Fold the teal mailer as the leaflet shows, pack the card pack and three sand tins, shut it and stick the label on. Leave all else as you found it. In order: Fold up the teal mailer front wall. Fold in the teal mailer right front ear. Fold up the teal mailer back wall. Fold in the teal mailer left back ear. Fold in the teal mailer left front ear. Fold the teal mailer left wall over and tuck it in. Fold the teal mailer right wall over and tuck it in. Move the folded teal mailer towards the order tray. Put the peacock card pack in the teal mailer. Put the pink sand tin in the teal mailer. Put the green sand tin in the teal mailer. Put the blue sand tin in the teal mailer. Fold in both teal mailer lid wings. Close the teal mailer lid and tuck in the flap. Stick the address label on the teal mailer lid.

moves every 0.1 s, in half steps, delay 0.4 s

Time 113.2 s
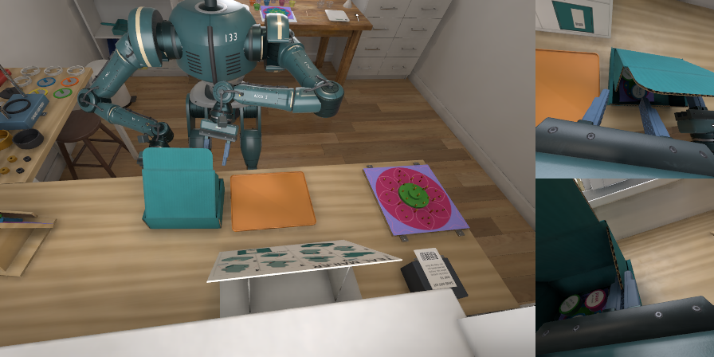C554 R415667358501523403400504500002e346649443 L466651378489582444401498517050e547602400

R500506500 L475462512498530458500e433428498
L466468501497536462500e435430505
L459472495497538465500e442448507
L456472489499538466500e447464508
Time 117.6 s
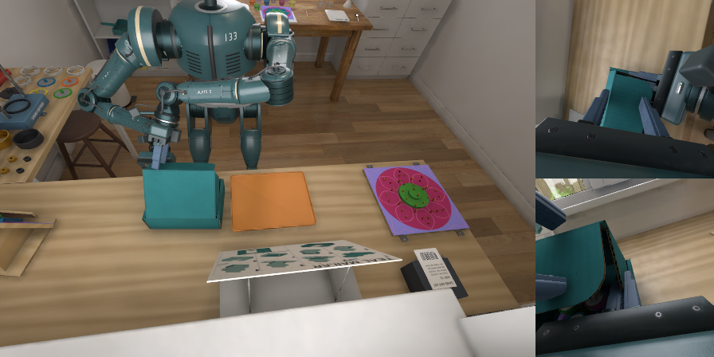C554 R415668358501522403400503500002e346648443 L425650369476581446496555584050e512592395

R500500500500500500533
hold
hold
hold
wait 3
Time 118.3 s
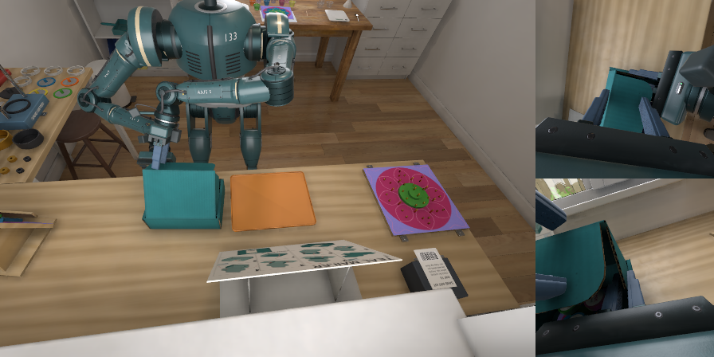C554 R415668358501522403400503500019e346648443 L425650369476581446496555584050e512592395

R501502517503498500500
R500502538503496503500
R498502552502496504500
R498500552500496503500
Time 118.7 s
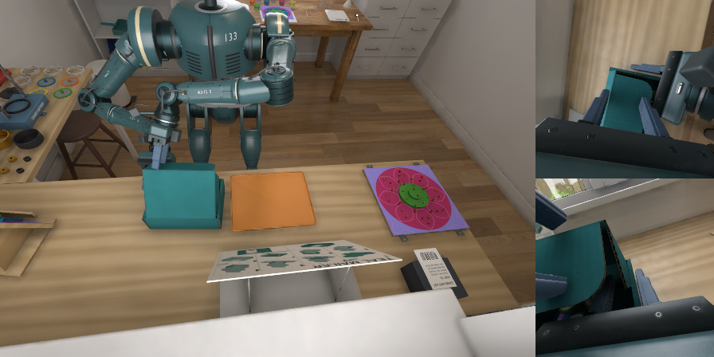C554 R415668358501523403400503500035e346648443 L425650369476581446496555584050e512592395

R477500533510498495500
R452498510522500485500
R442496498529502480500
R446496494530502482500
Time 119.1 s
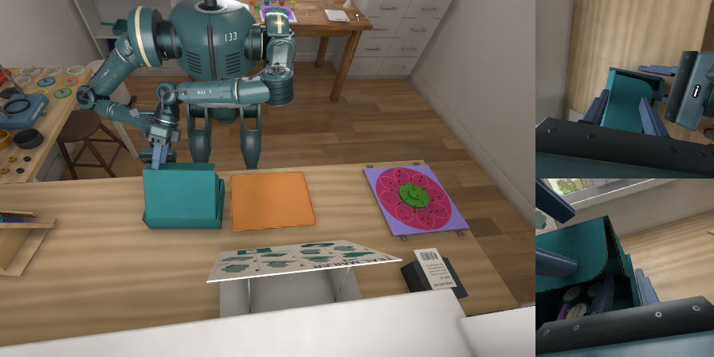C554 R414668366503524403400501498035e343646448 L425650369476581446496555584050e512592395

R457498488532498483500
R468496481533492482500
R479496475533488482500
R489496471533486482500
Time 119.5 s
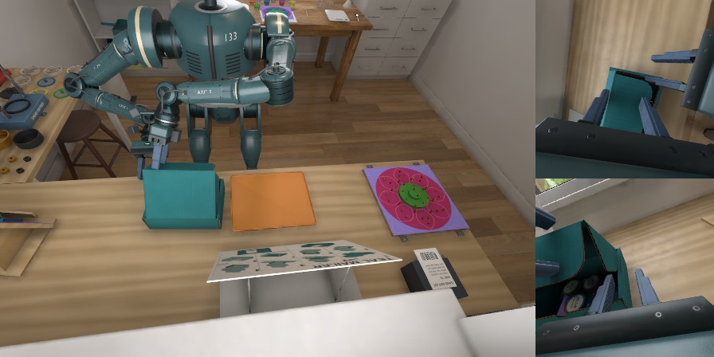C554 R405667369506538408401511498035e334632450 L425650369476581446496555584050e512592395

R493496469535486483500
R495494470535486483500
R496494472533486482500
R496494472533486482500
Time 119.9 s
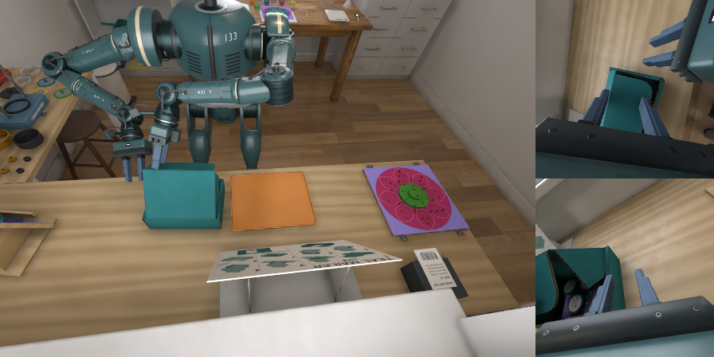C554 R399667364517557420403524496035e329618449 L425650369476581446496555584050e512592395

R498494473533486482500
R499492472536484482500
R500494467537482480500
R501494463536482479500
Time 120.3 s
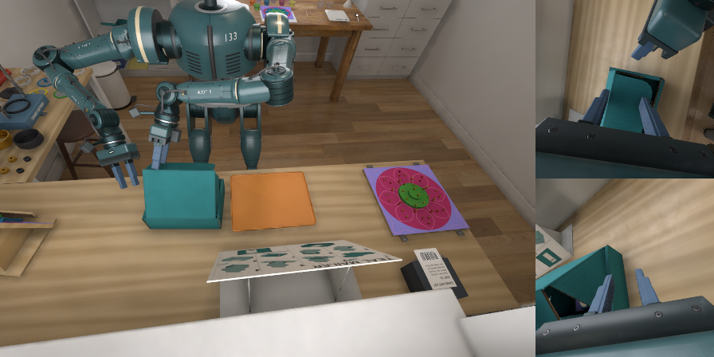C554 R398665358533571438407537494035e329615445 L425650369476581446496555584050e512592395

R505498459530484479500
R509504454525486479500
R518518446518490478500e551530430
R523528431513492477500
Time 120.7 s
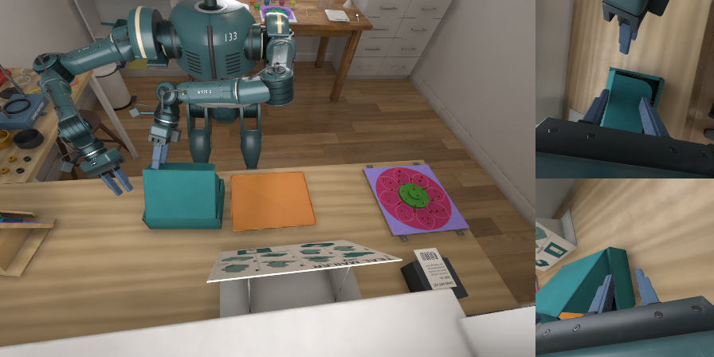C554 R398663351549579462414551495035e334620435 L425650369476581446496555584050e512592395

R530534427512492475500
R533536429509492476500
R544536443509492478500
R570538469509488484500
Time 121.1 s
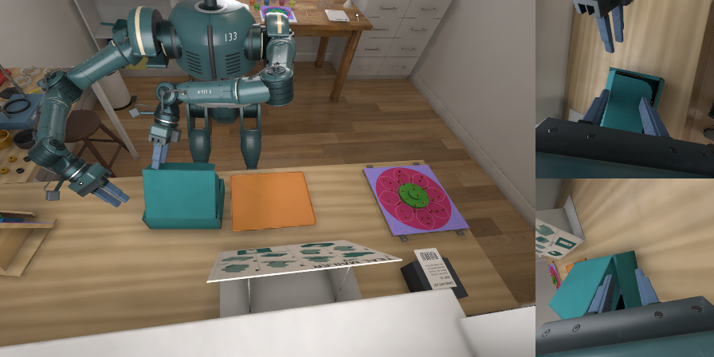C554 R400665340564574481424565497035e345627421 L425650369476581446496555584050e512592395

R593538491509484487500
R603540503509482487500
R594536508509484487500 L501504499
R567524513507488493500 L503512494503500500500
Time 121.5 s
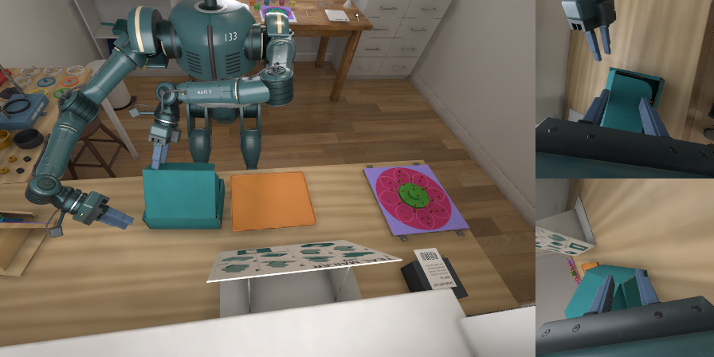C554 R409672327578563491437578497035e364632405 L425650369476581446496555584050e512592395

R536514517503492497500 L507522490506500500500
R512508522 L507530487508500500500
R502504521 L505538486508500500500
R498502517503500500500 L504546484508500500500
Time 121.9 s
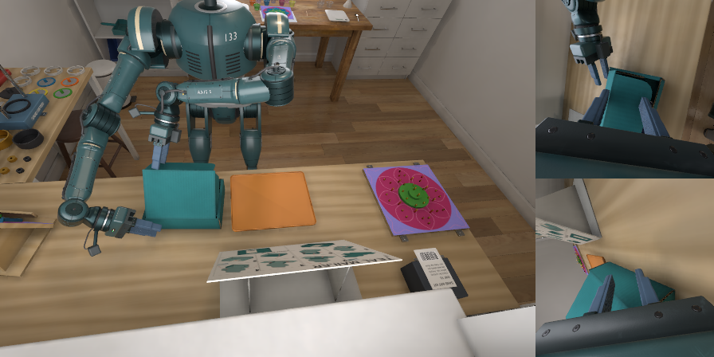C554 R429680328584555505446584495035e382633398 L425651368476581446496555584050e512593395

L508558477510498498500
R499502518 L509564467511498497500
L508568459511496497500
R499504499500500500500 L498502496500500500500
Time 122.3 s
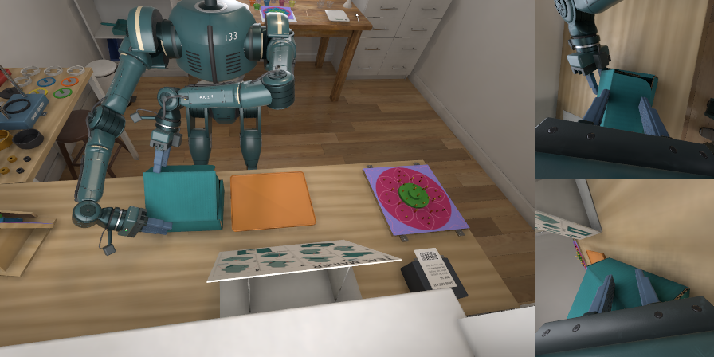C554 R432681330584555505446584494035e379636401 L425654369474583450497551586049e513596394

hold
L498498493500502500497
L500506497503500500500
hold
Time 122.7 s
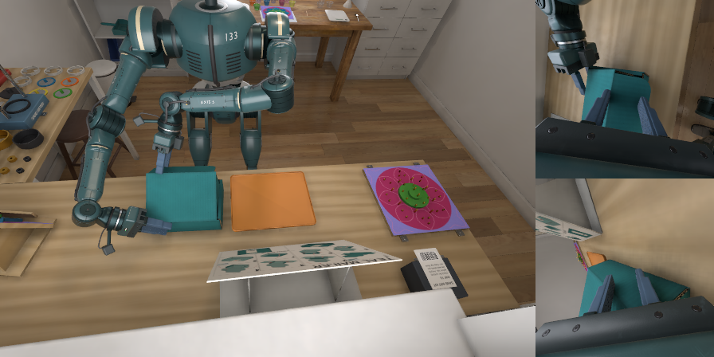C554 R432681330584554505446584495035e380636400 L425660372473586456498545589047e513598394

L498504496503500500500
L501502496513500501500
L500500497524498500500
L498500496531498499500
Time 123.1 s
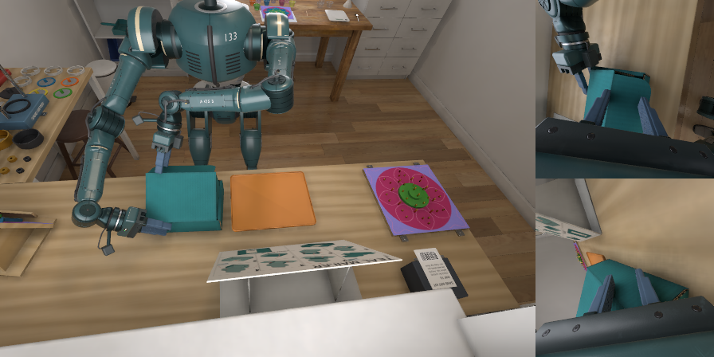C554 R431681330584555504446584494035e379636401 L425658371474585454498547588047e513598394

L498498496533498500500
L500498494531498502500
L500500494531498502500
L498500496533496500500e486508501
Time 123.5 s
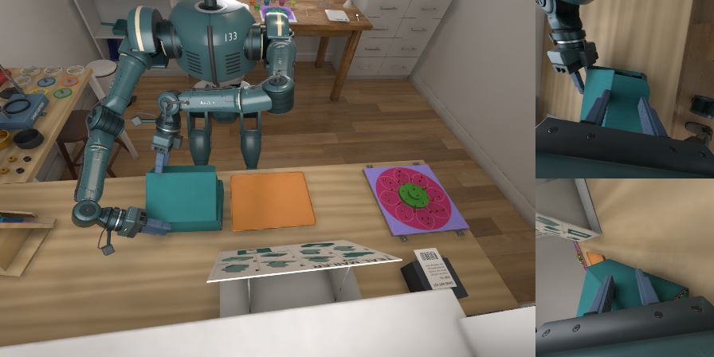C554 R431681330584555504446584494035e379636401 L425657371474590464497537593047e513599394

L500500494530498500500
L501506487518498501500
L502512483504500498500
L501516482486500498500
